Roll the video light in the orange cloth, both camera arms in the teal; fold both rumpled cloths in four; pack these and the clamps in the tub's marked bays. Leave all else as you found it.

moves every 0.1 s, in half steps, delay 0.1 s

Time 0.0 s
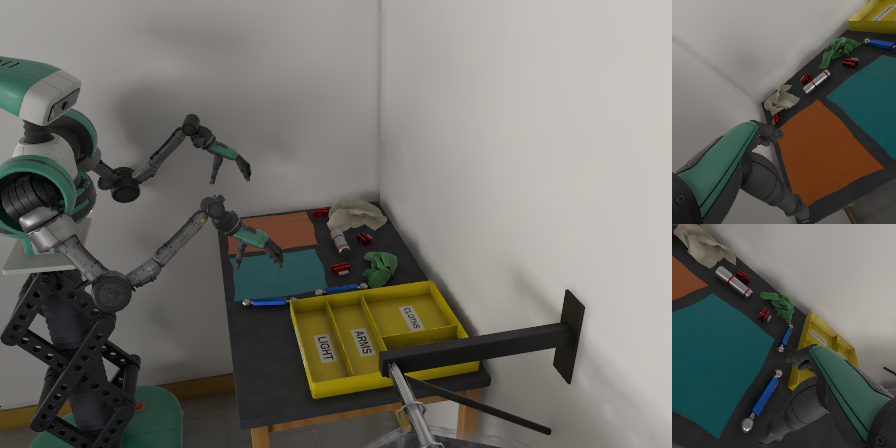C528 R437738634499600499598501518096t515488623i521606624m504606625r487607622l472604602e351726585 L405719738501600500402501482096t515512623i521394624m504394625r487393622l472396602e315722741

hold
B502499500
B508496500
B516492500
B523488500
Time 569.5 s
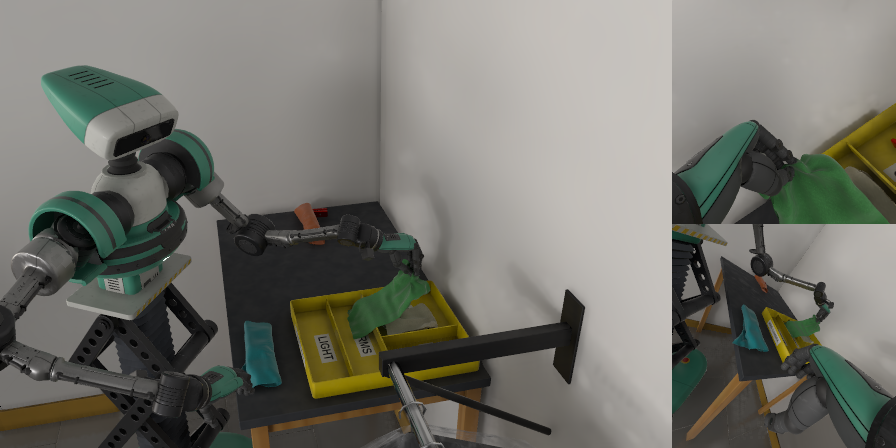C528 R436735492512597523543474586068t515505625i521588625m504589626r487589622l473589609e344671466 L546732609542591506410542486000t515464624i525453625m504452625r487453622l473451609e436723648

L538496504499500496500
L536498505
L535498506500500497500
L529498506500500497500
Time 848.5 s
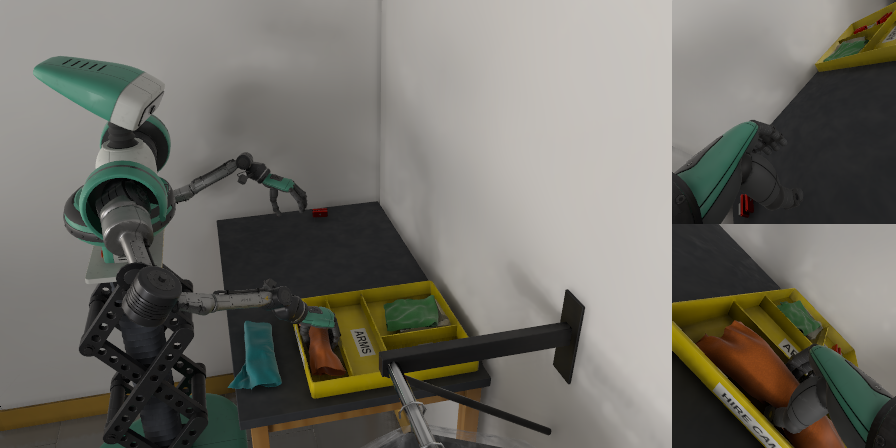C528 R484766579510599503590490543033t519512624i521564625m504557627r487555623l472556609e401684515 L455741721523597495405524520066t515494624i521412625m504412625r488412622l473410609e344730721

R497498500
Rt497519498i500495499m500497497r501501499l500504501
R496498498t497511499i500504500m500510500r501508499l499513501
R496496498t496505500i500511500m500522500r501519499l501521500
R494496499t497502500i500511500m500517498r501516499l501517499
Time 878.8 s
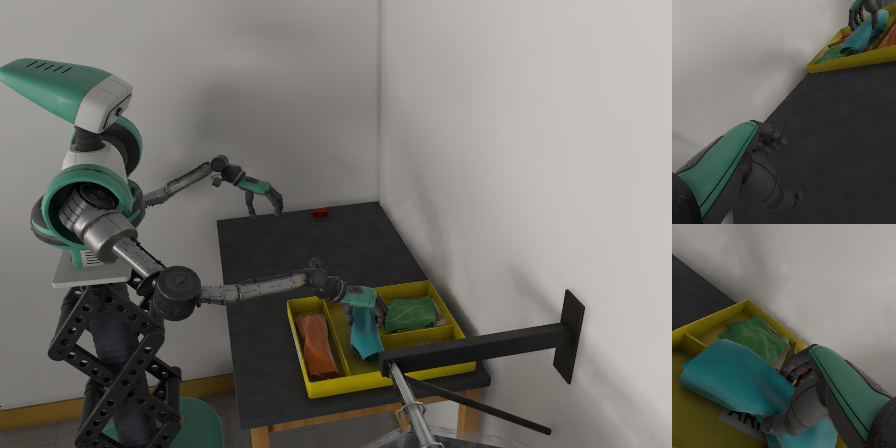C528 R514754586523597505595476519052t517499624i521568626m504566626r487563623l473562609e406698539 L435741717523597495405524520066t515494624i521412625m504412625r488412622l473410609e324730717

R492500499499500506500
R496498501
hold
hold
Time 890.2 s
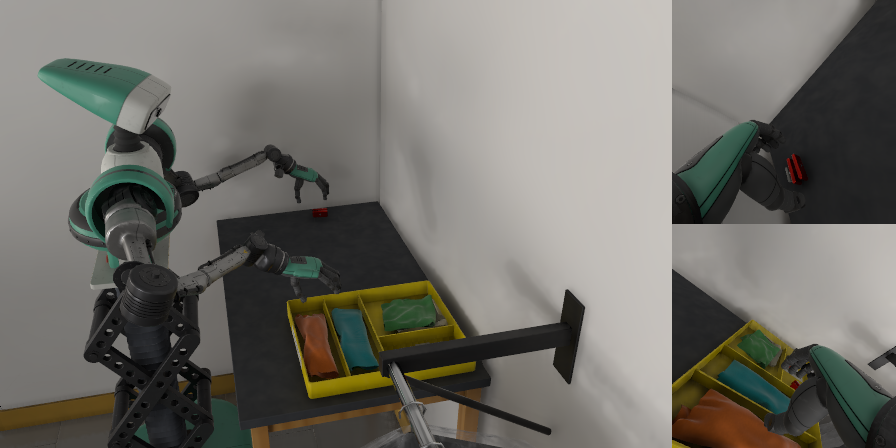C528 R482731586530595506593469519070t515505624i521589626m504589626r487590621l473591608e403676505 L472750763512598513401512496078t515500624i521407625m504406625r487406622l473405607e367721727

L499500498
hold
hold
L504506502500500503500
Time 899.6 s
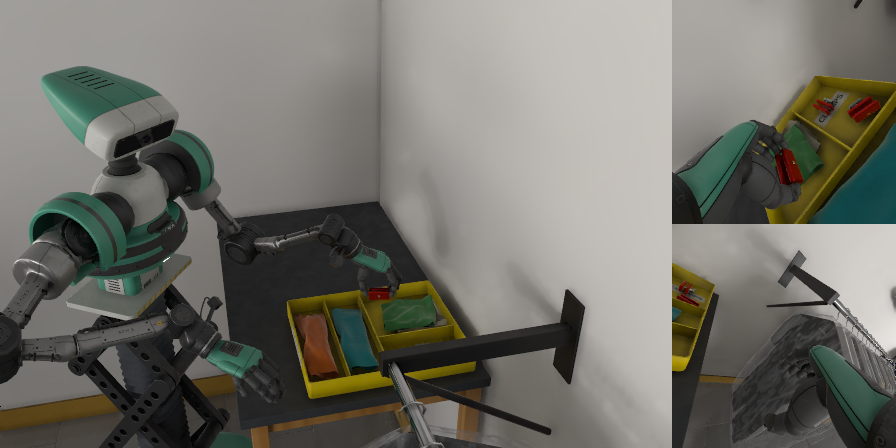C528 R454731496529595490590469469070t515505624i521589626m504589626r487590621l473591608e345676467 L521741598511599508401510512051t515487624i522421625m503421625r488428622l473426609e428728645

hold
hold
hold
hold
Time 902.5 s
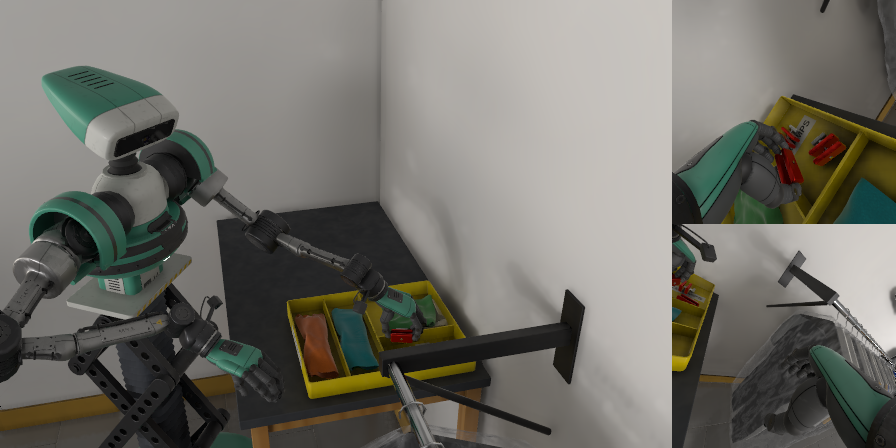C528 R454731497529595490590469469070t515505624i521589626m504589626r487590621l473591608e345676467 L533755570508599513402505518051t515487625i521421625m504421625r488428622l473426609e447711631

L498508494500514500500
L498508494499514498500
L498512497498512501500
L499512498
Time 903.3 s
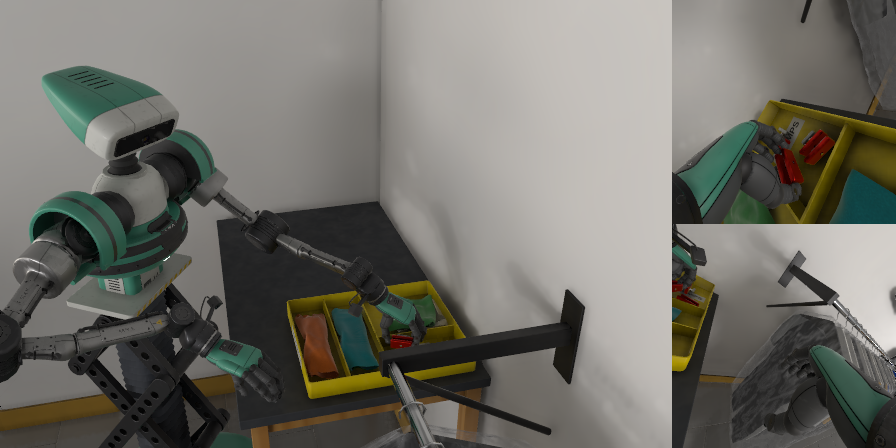C528 R454731497529595490590469469070t515505624i521589626m504589626r487590621l473591608e345676467 L533759569508599511405505530051t515487625i521421625m504421625r488428622l473426609e446712632

L500510500
L498512501
L498512501
L499512498
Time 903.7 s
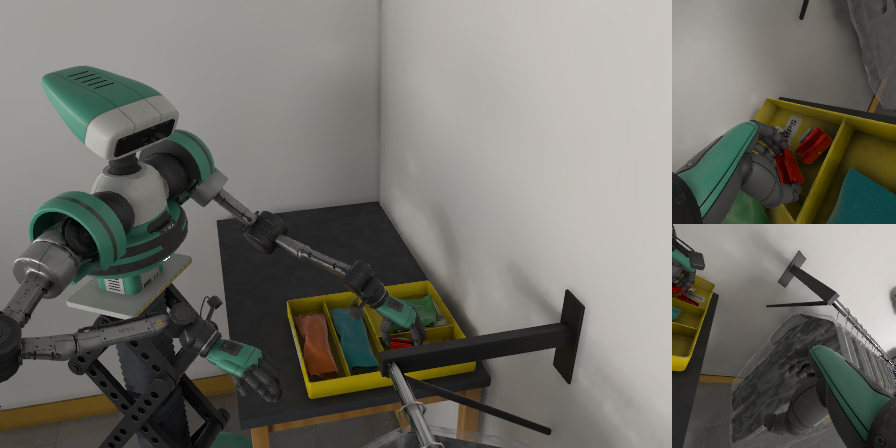C528 R454731497529595490590469469070t515505624i521589626m504589626r487590621l473591608e345676467 L533762569508599511405505530051t515487625i521421625m504421625r488428622l473426609e446713632

L500510500
L500510500
L501510502
L500506500
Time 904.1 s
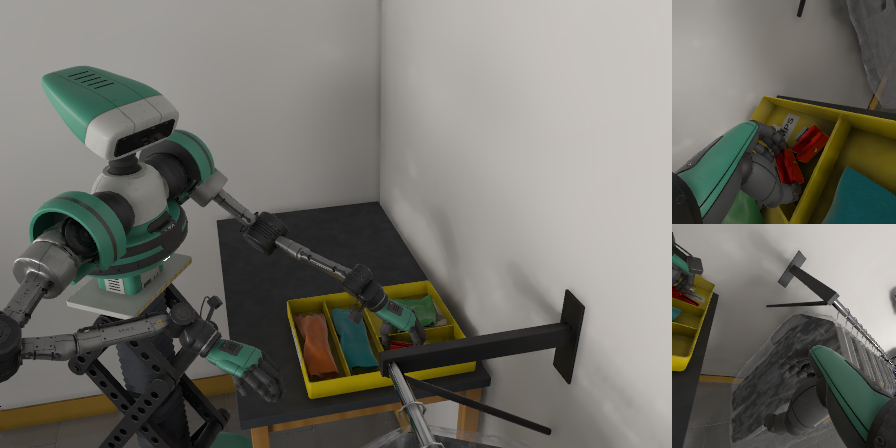C528 R454731497529595490590469469070t515505624i521589626m504589626r487590621l473591608e345676467 L533764569508599511405505530051t515487625i521421625m504421625r488428622l473426609e446713631

L500498500
hold
L500500500
hold
hold
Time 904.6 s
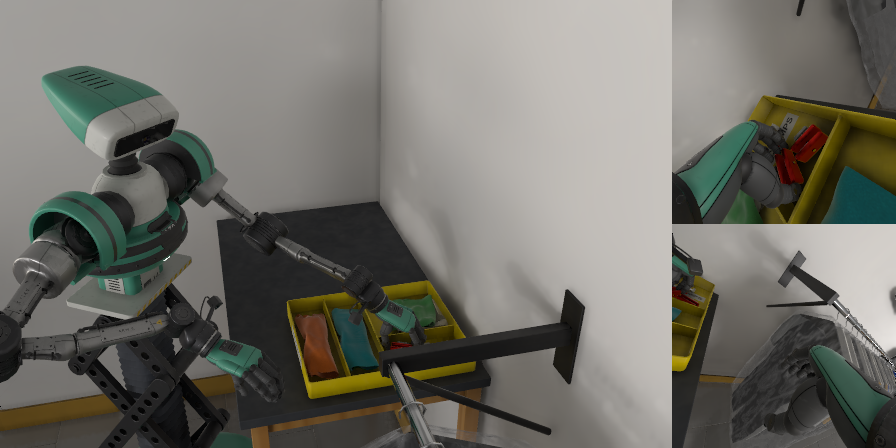C528 R454731497529595490590469469070t515505624i521589626m504589626r487590621l473591608e345676467 L533765569508599511405505530051t515487625i521421625m504421625r488428622l473426609e445713631

hold
Lt500486498
Lt500493500i500504500m500502500
Lt501500500i500499500m500499500
Lt500501500r500499500l500499500
Lt500501500i500498500m500498500r500498500l500498500
Lt500502500i500498500m500498500r500497500l500497500
Lt500503500i500497500m500497500r500496500l500496500
Li500498500
Lr500495500l500495500
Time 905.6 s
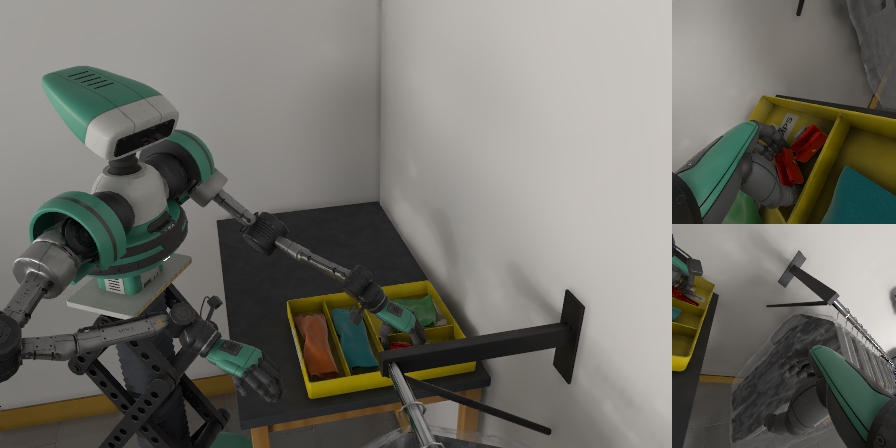C528 R454731497529595490590469469070t515505624i521589626m504589626r487590621l473591608e345676467 L533765569508599511405505530059t515491625i521417625m504417625r488424622l473422609e445713631

hold
Lt500499500r500495500l500495500
Lr500495500l500495500
hold
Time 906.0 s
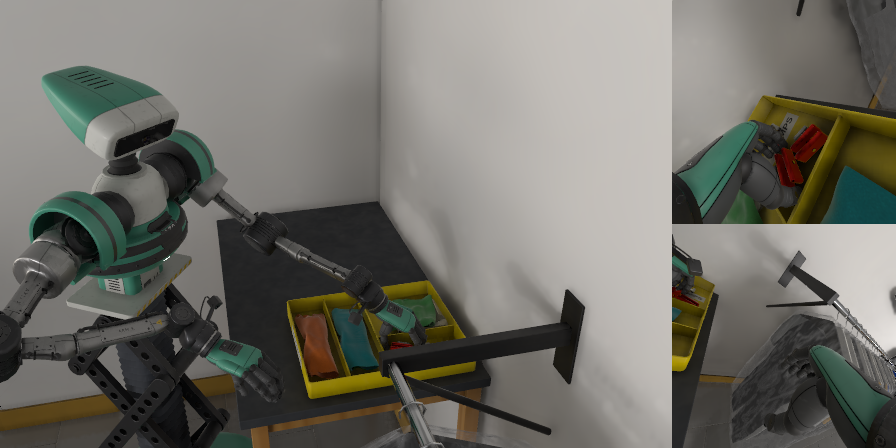C528 R454731497529595490590469469070t515505624i521589626m504589626r487590621l473591608e345676467 L533765569509599511405505530060t515492625i521417625m504416625r488419622l473416609e445713631

hold
L500488500t500499500
L500476500
L500468500
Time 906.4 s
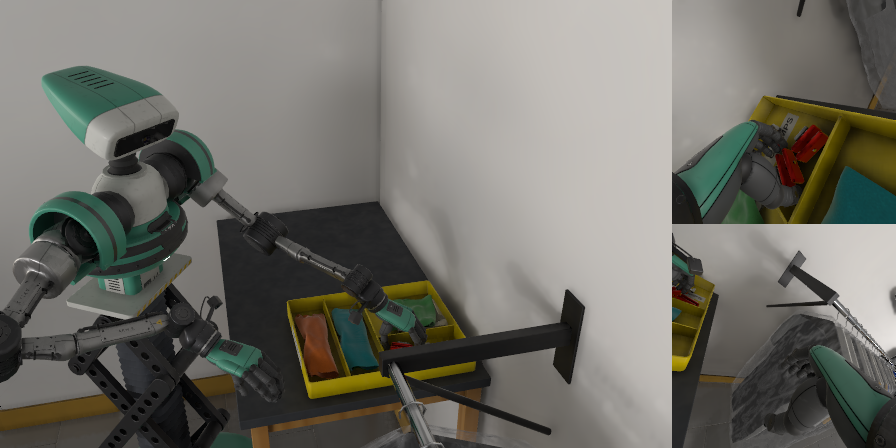C528 R454731497529595490590469469070t515505624i521589626m504589626r487590621l473591608e345676467 L533764569509599511405505530059t515491625i521417625m504416625r487416622l473413609e445713631

L498470501
L500470500
L500474500
L500482500
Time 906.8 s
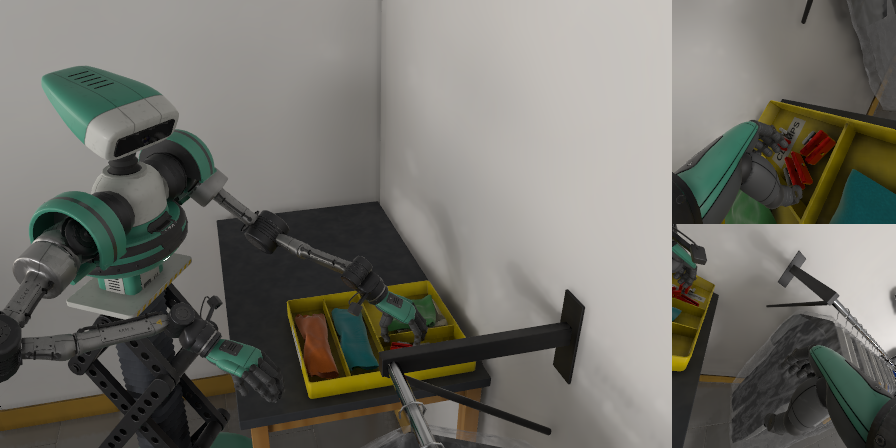C528 R454731497529595490590469469070t515505624i521589626m504589626r487590621l473591608e345676467 L533757569509599511405505530059t515490625i521417625m504416625r487416622l473413609e446712632

hold
hold
hold
L495482514499500498500t500506500i500494500m500494500r500494500l500498500
L487460530498500497500t500510500i500489500m500489500r500489500l500494499
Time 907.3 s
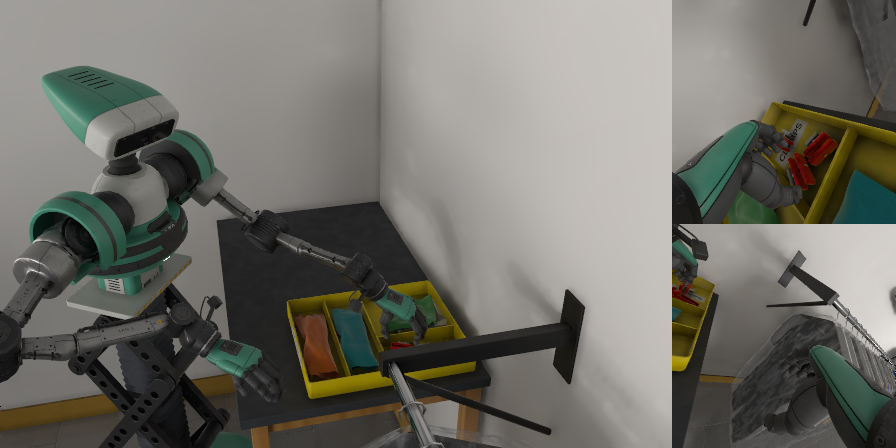C528 R454731497529595490590469469070t515505624i521589626m504589626r487590621l473591608e345676467 L533756569509599511405505530059t515490625i521417625m504416625r487416622l473413609e447712633

L480444550495498496500
L474440559495498496500l500494498
L472448569495498496500
L468460571496498498500
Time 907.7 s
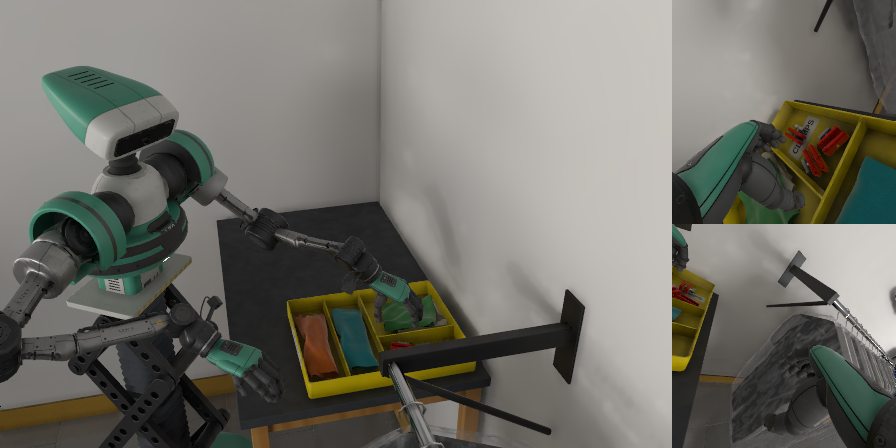C528 R454731497529595490590469469070t515505624i521589626m504589626r487590621l473591608e345676467 L529746577511599508405508529079t515500625i521406625m504406625r487405622l473407608e445715643

L466472575494498499500
L465474576496498501500
L464476579496498501500e470502580
L461478582494498499500
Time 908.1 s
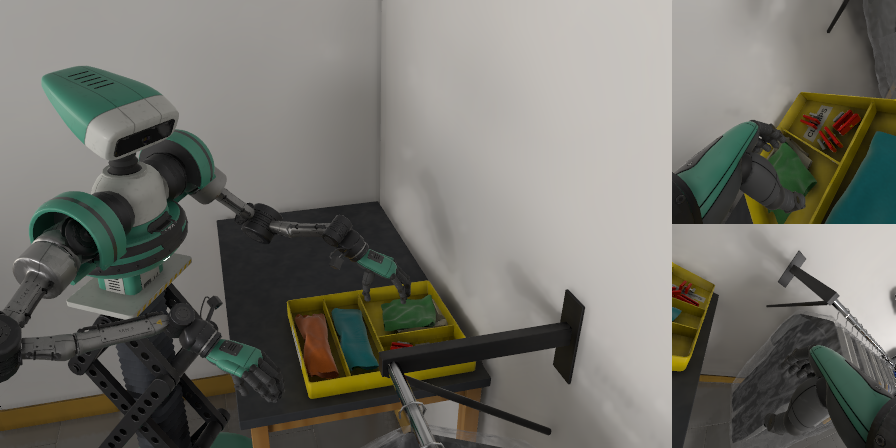C528 R454731497529595490590469469070t515505624i521589626m504589626r487590621l473591608e345676467 L523740592513599505404511527080t515500625i521406625m504406625r487405622l473404607e439718658

L458482584494496499500
L456484585496496501500
L455486586496498501500
L454488589494498499500
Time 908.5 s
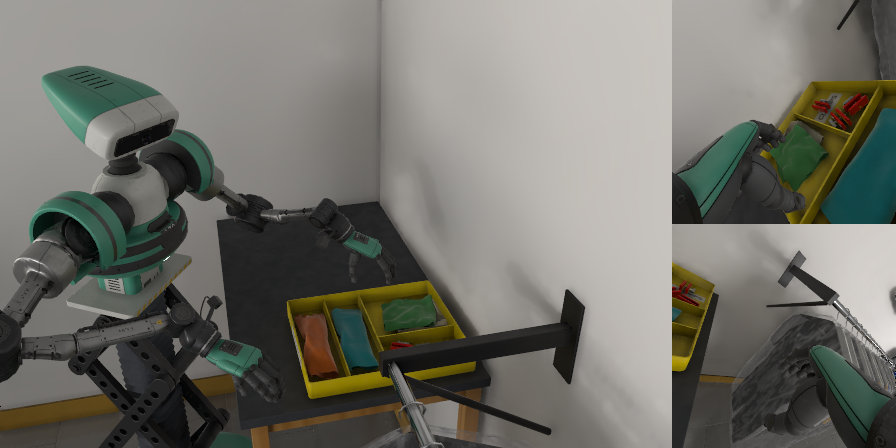C528 R454731497529595490590469469070t515505624i521589626m504589626r487590621l473591608e345676467 L514736608513599501404513525080t515500625i521406625m504406625r487405622l473404607e431718674

L455492586494498499500
L459494578
L465496564498500501500
L474498549498500501500
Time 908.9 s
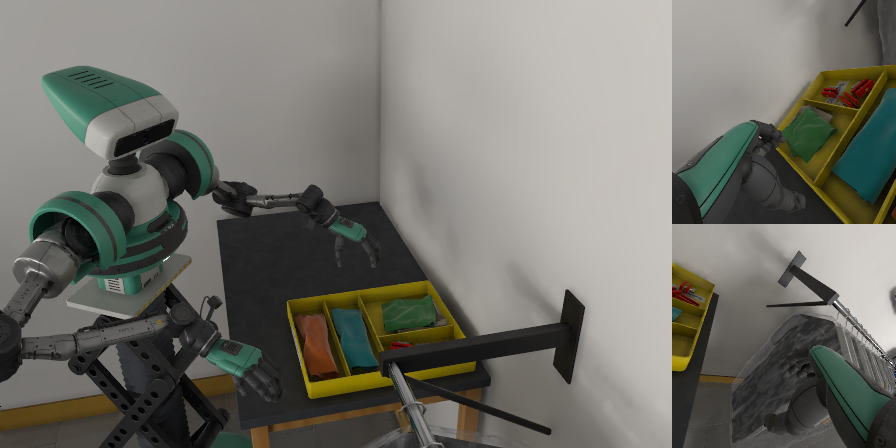C528 R454731497529595490590469469070t515505624i521589626m504589626r487590621l473591608e345676467 L506734623514599498404514524080t515500625i521406625m504406625r487405622l473404607e418713691

L486500528
L496500511500498500500
hold
hold
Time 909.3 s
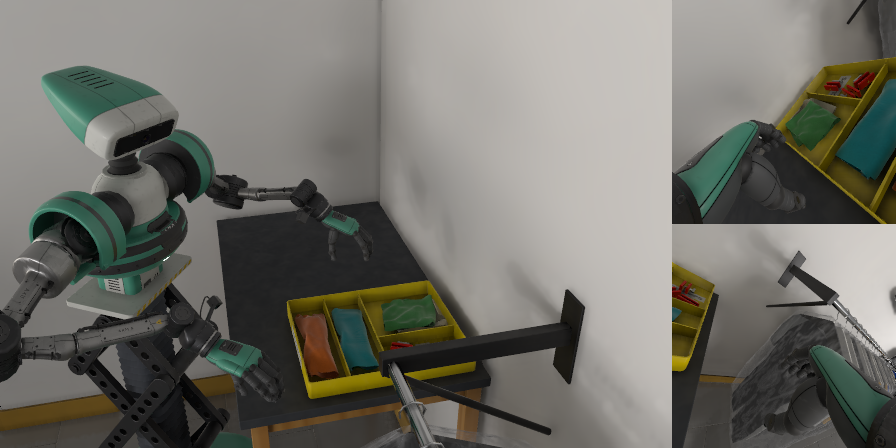C528 R454731497529595490590469469070t515505624i521589626m504589626r487590621l473591608e345676467 L502734632514599497404514523080t515500625i521406625m504406625r487405622l473404607e412711696

hold
hold
hold
hold
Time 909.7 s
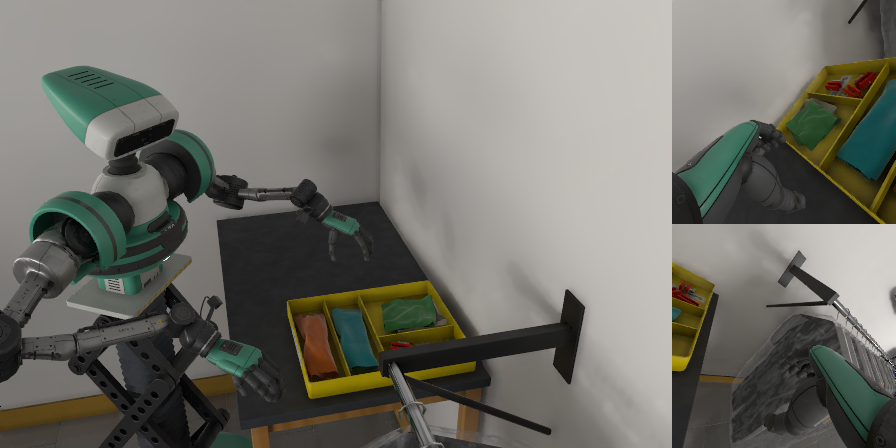C528 R454731497529595490590469469070t515505624i521589626m504589626r487590621l473591608e345676467 L502734632514599497404514523080t515500625i521406625m504406625r487405622l473404607e412711696

hold
hold
hold
hold
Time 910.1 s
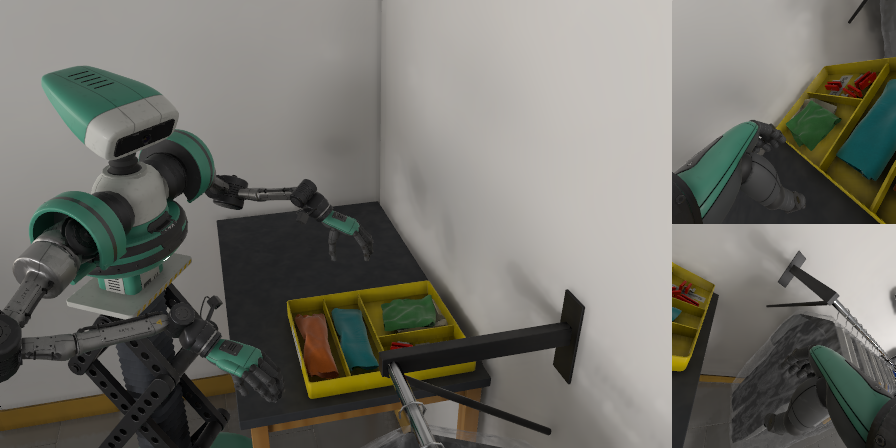C528 R454731497529595490590469469070t515505624i521589626m504589626r487590621l473591608e345676467 L502734632514599497404514523080t515500625i521406625m504406625r487405622l473404607e412711696

done
